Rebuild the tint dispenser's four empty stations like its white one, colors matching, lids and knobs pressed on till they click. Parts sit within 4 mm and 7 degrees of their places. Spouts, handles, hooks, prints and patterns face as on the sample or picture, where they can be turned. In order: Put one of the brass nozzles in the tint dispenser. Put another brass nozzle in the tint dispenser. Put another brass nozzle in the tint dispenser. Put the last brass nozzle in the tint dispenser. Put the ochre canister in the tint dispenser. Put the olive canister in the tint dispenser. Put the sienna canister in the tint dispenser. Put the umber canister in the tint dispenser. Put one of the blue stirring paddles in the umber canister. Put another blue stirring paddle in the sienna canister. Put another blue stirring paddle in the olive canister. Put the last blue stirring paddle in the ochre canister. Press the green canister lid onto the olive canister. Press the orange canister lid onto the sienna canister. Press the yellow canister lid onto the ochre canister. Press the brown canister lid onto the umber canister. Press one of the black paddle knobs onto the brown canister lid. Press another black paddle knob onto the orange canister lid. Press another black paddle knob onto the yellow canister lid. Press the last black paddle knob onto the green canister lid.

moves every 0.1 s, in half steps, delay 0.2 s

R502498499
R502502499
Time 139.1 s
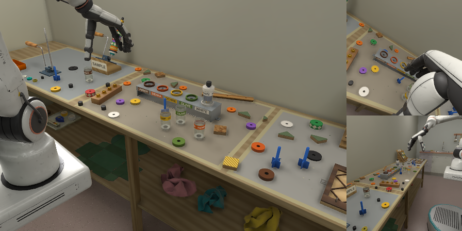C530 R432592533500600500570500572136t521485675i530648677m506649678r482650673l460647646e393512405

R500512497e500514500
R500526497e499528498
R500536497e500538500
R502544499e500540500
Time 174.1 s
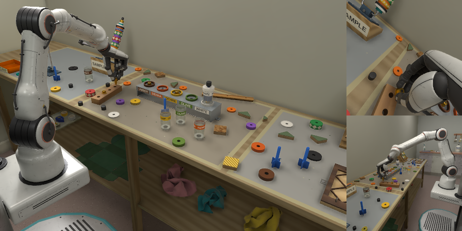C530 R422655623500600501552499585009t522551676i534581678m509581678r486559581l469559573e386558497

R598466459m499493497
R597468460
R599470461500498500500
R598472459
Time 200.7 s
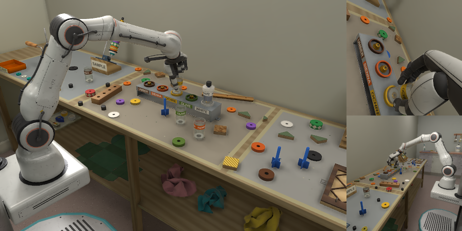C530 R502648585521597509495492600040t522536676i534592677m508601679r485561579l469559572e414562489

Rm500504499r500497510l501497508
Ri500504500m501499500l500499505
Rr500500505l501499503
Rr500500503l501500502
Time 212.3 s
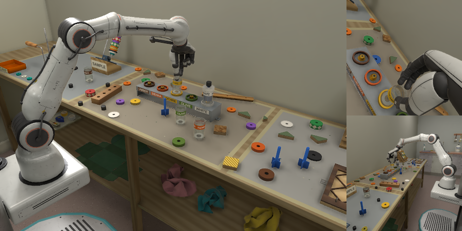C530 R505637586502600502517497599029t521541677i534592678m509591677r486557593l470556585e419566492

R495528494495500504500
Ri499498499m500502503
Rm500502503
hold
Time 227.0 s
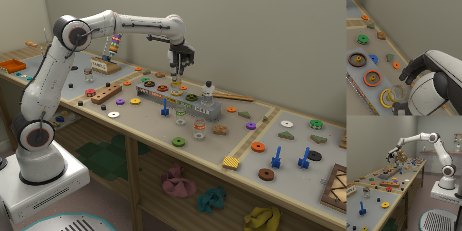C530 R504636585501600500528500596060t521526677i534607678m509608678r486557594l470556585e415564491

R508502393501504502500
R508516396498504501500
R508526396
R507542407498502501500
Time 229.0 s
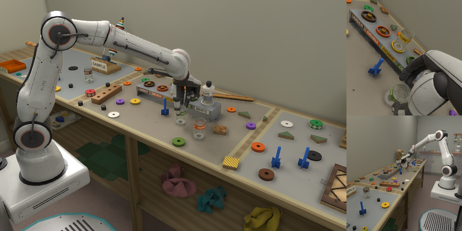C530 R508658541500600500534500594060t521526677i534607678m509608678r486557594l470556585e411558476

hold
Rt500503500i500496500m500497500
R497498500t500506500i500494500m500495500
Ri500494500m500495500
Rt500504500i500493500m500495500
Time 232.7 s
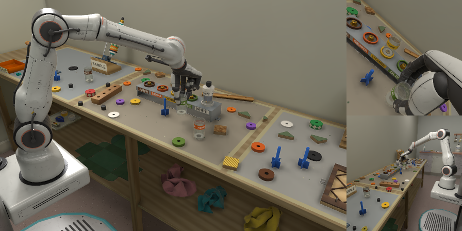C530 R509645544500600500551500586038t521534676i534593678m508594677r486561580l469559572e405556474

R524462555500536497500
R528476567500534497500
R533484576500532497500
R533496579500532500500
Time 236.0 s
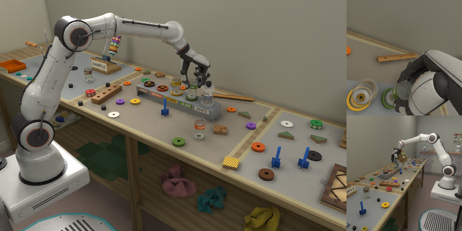C530 R523644573498600498589503545036t521535676i535592678m508593677r486561580l469559572e416565493

R488524494501500492500
R490524490505500493500
R491524489507500497500
R497524487508500501500
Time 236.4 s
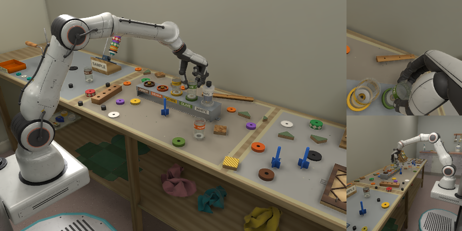C530 R522644574504600497589498545036t521535676i535593678m508593677r486561580l469559572e413563492

R500524487509500505500
R504524489506500511500
R505524491502500512500
R506524495499500511500
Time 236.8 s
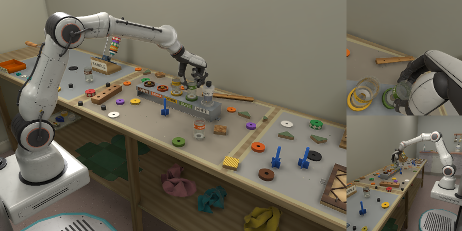C530 R522644573506600504589493545036t521535676i535593678m508593677r486561580l469559572e411561489

R504524499496500511500
R504524502492500509500
R501524504491500508500
R497524505490500503500
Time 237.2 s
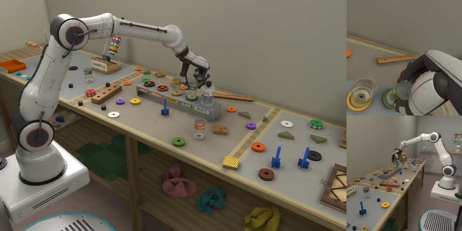C530 R523644572499600505589499545036t521535676i535593678m508593677r486561580l469559572e414563490

R495524507489500499500
R493524503493500495500
R490524498498500494500
R491524492502500496500
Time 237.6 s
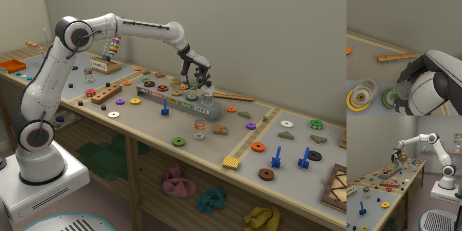C530 R523644573497600499589503545036t521535676i535592678m508593677r486561580l469559572e417565493

R495524491504500499500
R497522493504500502500
R498522494501500502500
hold
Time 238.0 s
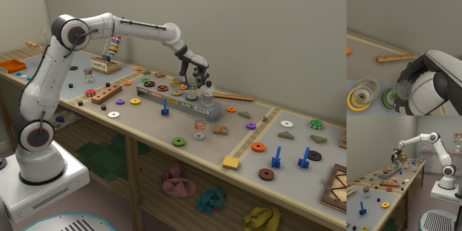C530 R523645573501600500589499545036t521535676i535593678m508593677r486561580l469559572e414563492

hold
R496524495
R496526495
R496528495
R496530495
R496532495
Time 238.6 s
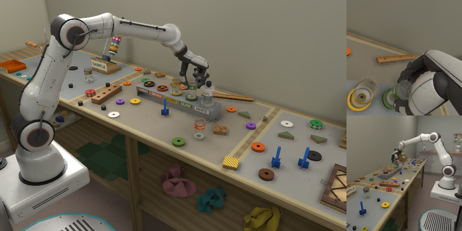C530 R523645573502600501589498545036t521535676i535593678m508593677r486561580l469559572e414563491

R496534495
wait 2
R499534496498500507500
R501534494498500510500
R500534497495500507500
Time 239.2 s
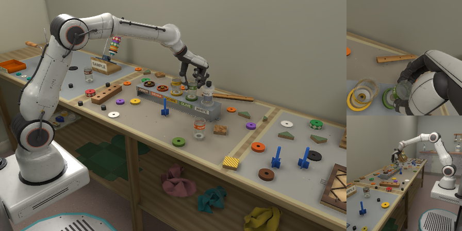C530 R523645573502600501589498545036t521535676i535593678m508593676r486561580l469559572e414563491

R497532500493500503500
R493532503492500499500
R490532500493500495500
R489532496496500495500
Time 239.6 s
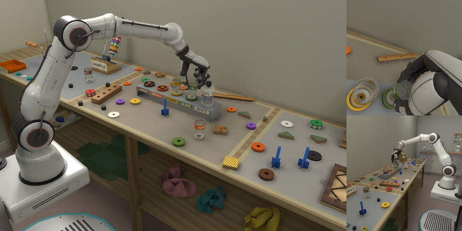C530 R523645573499600499589501545036t521535676i535592678m508593676r486561580l469559572e416564493

R489532493501500494500
R491532492503500497500
R492532491506500501500
R496532488507500502500
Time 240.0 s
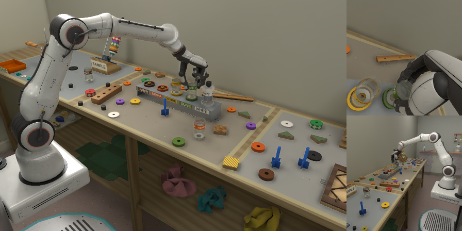C530 R522645573505600498589496545036t521535676i535593678m508593676r486561580l469559572e413563492

R498532488507500505500
R501532489503500507500
R504532492502500512500
R502532496499500511500
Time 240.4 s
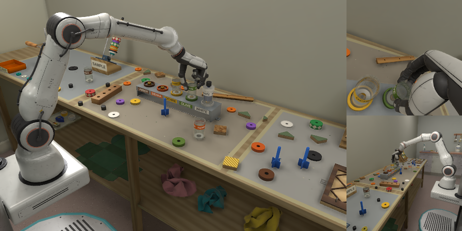C530 R522645572505600504589494545036t521535676i535593678m508593676r486561580l469559572e412561490

R502530499496500511500
R498530501493500508500
R497530503490500503500
R493530501492500499500
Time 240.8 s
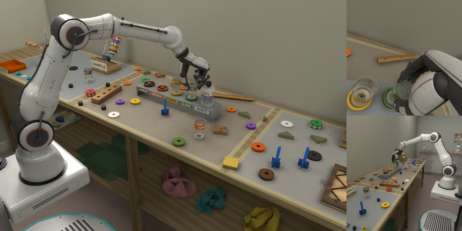C530 R523646572499600504589499545036t521535676i535593678m508593676r486561580l469559572e414563490

R492530499497500497500
R490530498499500498500
hold
hold
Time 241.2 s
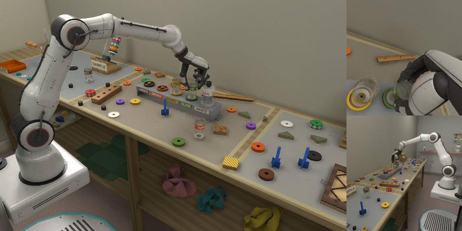C530 R523646573502600502589498545036t521535676i535593678m508593676r486561580l469559572e414563491

hold
R497522497
R497514497
R496508495
R496504495
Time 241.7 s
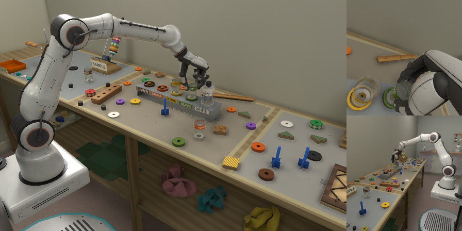C530 R523646573502600501589498545036t521535676i535593678m508593676r486561580l469559572e414563491

hold
R496504498
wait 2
R497504497t503528492i497485496m500489496
Rt501509498i499495499m500496499
Rt500499500i500501500m500501500
Rt500499500i500501500m500501500
Rt500498500i500502500m500502500
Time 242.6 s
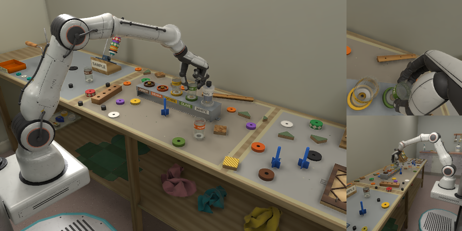C530 R523645573501600501589499545037t521535676i535593678m508594677r486561580l469559572e414563491

Rt500498500i500502500m500502500
Rt500495500i500507500m500506500r500499502l500499502
Rt500494500i499510499m501509500r500500505
Rt501497500i499507500m501507501r500497508l501497507
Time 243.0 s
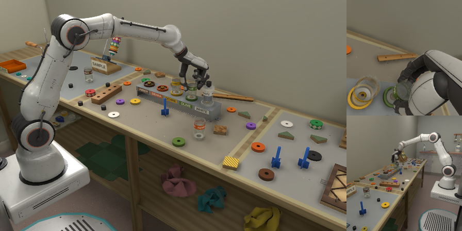C530 R522646572501600500589499545042t521533676i535596679m508596677r486561580l469559572e414563491

Ri499503500m501503501r500499504l501498505
Rr500496506l502497505
Rt500501500r500497505l501498504
hold
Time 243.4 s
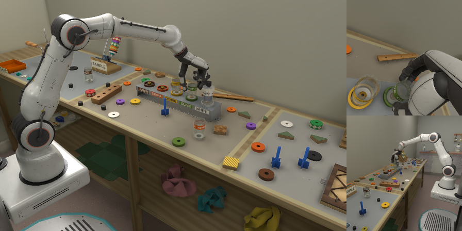C530 R522646572501600500589499545056t521528676i534605678m509605678r486559587l469556578e414563491

Rr500500503l500500502
Rr500501502l500501502
R499494498t500497500i500503500m500503500r500501502
R499476498l501501502
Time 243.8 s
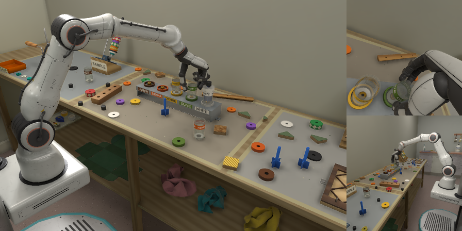C530 R522646572501600500589499545055t521529676i534604678m509604678r486556592l470554582e414563491

R499454498
R496440495
R496440488
R488450463
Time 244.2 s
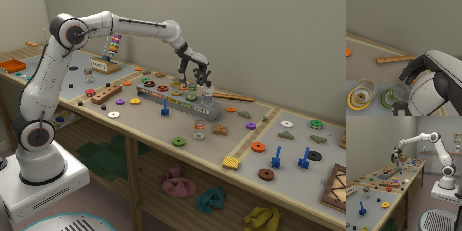C530 R522640572501600500589499545060t521526676i534607678m509607678r486557594l470555584e413563491

R480464434
R471486413
R469504404
R470516403
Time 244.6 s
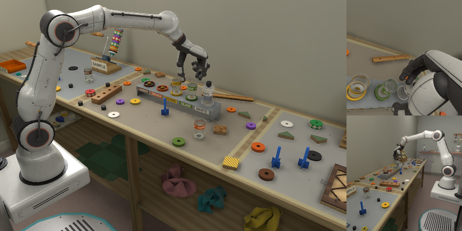C530 R519630562501600501589499545060t521526676i534607678m509607678r486557594l470555584e408559485

R476520401
R489522401
R502524401498502501500
R523526407
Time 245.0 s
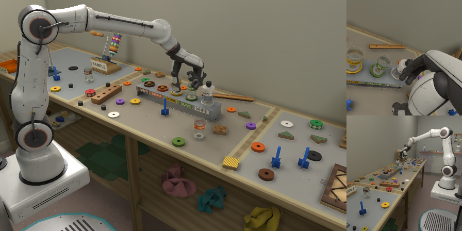C530 R513634541501600501589498545060t521526676i534607678m509607678r486557594l470555584e397553474

R539528412
R550532421
R550536431
R538538454
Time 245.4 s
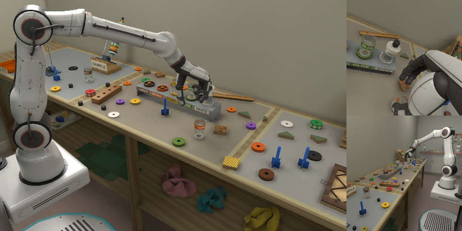C530 R519640521501600501590499544060t521526676i534607678m509607678r486557594l470555584e396553470

R520534474
R507518489
R500504497
hold
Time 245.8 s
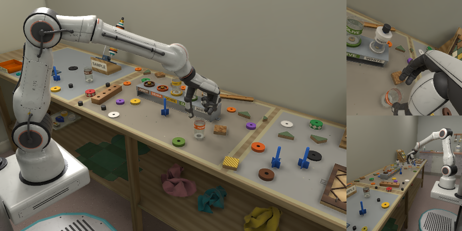C530 R526648512500600501590500544060t521526676i534607678m509607678r486557594l470555584e403554470

hold
hold
hold
R498498501
hold
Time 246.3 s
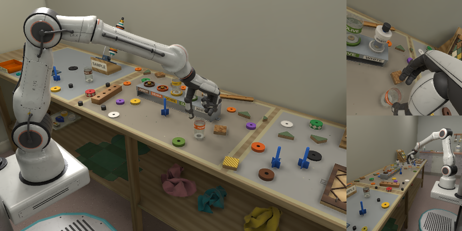C530 R527648512501600500590499544060t521526676i534607678m509607678r486557594l470555584e403554470

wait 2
R499518498
R500538497
R502546499
R500540500
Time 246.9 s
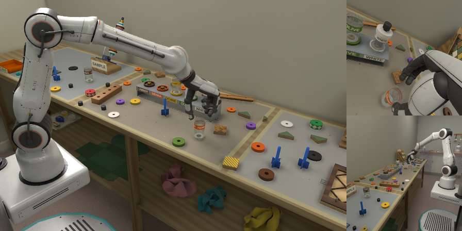C530 R527651513501600500590499544060t521526676i534607678m509607678r486557594l470555584e403555470

R497530500
R497518500
R499508498
hold
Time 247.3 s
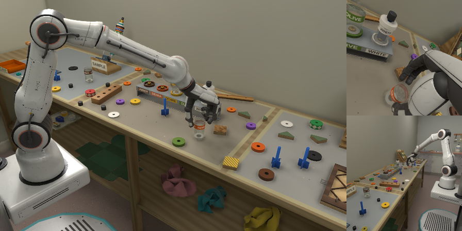C530 R527659513501600500590499544060t521526676i534607678m509607678r486557594l470555584e407556471

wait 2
Rt500506500i500494500m500495500
hold
Ri500494500m500495500
Rt500504500i500494500m500495500
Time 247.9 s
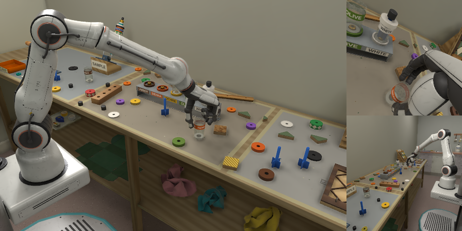C530 R527660513501600500590499544058t521527676i534606678m509606678r486557594l470555584e407556471

Rt500503500i500494500m500495500
Rt500503500i500494500m500495500
Rt500504500i500494500m500495500
Rt500499500i499499499m500495500
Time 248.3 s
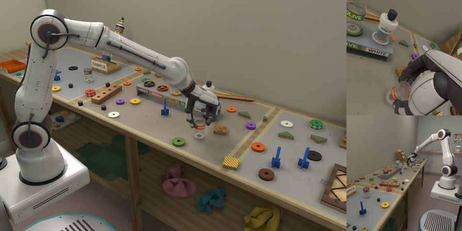C530 R527660513501600500590499544044t521533677i534598678m509599678r486557594l470555584e407556471

R496500498t500501500i499497499m500499500
Rt501507499i499496499m500499499r500500499l500500499
Rt501513498i499493499m500497499r500500496l500500496
R500498500t501516497i499492499m500495498l501500496
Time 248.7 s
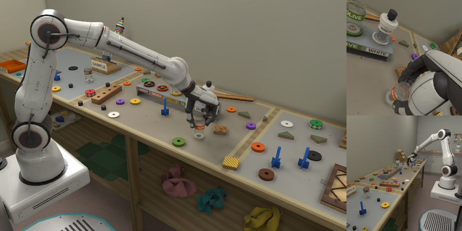C530 R527660513501600500590499544042t521532677i534595678m509595678r486557594l470555584e407556471

Ri499492498r500500496l501501496
Rt501515497i499491498m500493498r500500496l501501496
Rr500500496
Ri499491498r500501496l500501497
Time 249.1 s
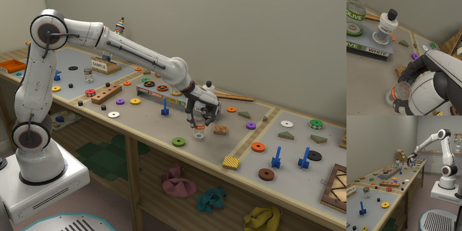C530 R527660512501600500590499544040t521534677i534595679m509595678r486557590l470555581e407556471

Rr500501496l500501497
hold
Rm499494498r500501496l500501497
hold
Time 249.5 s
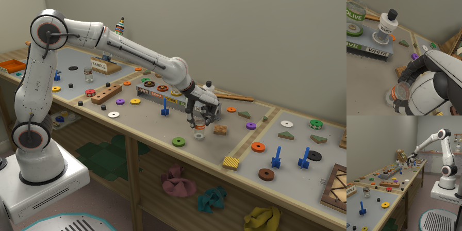C530 R527660513501600500590499544039t521534677i534594678m509595678r486558585l470557576e407556471

hold
Rm500494498r499502498l500501499
hold
hold
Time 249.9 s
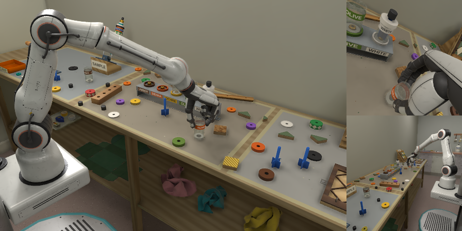C530 R527660513501600500590499544039t521534677i534594678m508595678r486558581l469558573e407556471

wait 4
R493480501500494500500t502524494i498487497m500490497r500501500l501500501
R481462502500488500500t503536489i497481495m500484494
R454456506500482500500t503537488i497481494
R424464510500478500500t503537488i497480494m499483493l500500499
R406470514500480500500
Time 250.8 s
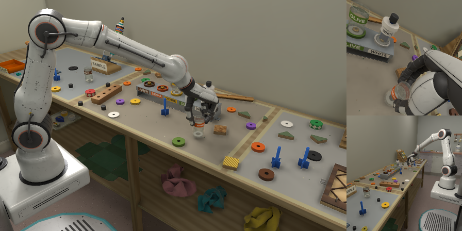C530 R525656513501600500588499548038t521535676i534594679m509594678r486560580l469559573e405555470

R399476515501482502500r500501499
R397482516500482503500
R399482518500480503500
R402482528500478503500
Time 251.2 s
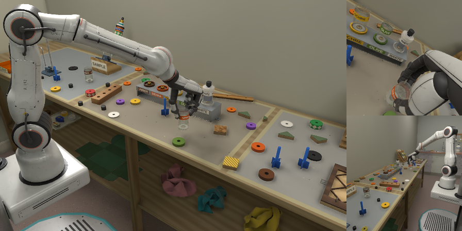C530 R507649516502600500579498561037t521536676i534594679m508594678r486561580l469559572e389551466

R405482538500474503500
R416482555501470504500
R430482569501468504500
R447480584500468503500
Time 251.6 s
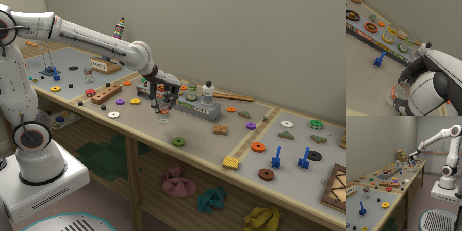C530 R488646521502600500570498571037t521536676i534594679m508594678r486561580l469559572e373551462

R463480594500470503500
R481482600503472503500
R495484602503474503500
R506484603503476503500
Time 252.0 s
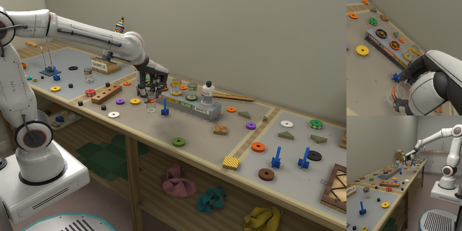C530 R473642539502600499549500587037t521536676i534594679m508594678r486561580l469559572e373551461

R515484601504480502500
R522486600504482502500
R528486601503484500500
R531488599503486500500
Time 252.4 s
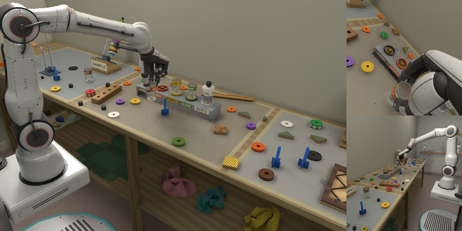C530 R474638561501600499533501594037t521536676i534594679m508594678r486561580l469559572e387551470

R531490599504484499500
R530496597504482499500
R527502594504480499500
R521512570503482500500
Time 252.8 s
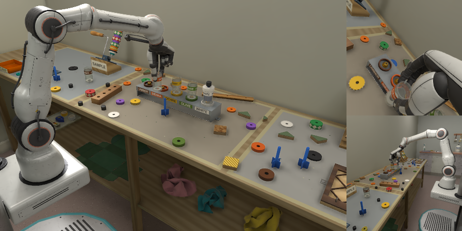C530 R480635583500600499521501598037t521536676i534594679m508594678r486561580l469559572e401556484

R514516543503488500500
R507510518504494499500
hold
hold
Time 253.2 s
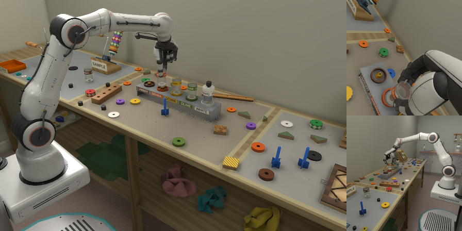C530 R485638599500600499508501600037t521536676i534594679m508594678r486561580l469559572e412564496

hold
hold
hold
hold
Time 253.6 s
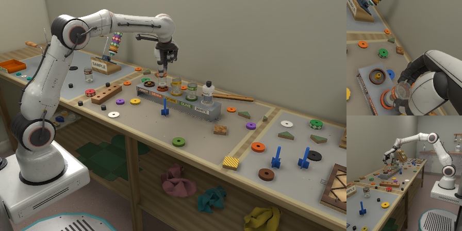C530 R485638599501600501507499600037t521536676i534594679m508594678r486561580l469559572e413564496

R500500497t502536489i497479494m500483494
hold
R500498497
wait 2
R500504500500496500500
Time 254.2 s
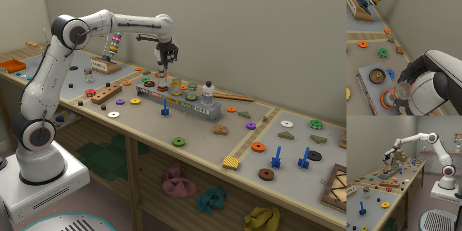C530 R486638599501600501507499600037t520536676i534593679m508595678r486561580l469559572e413564496

R500510500500494500500
R500514500
R499510498
R499510498
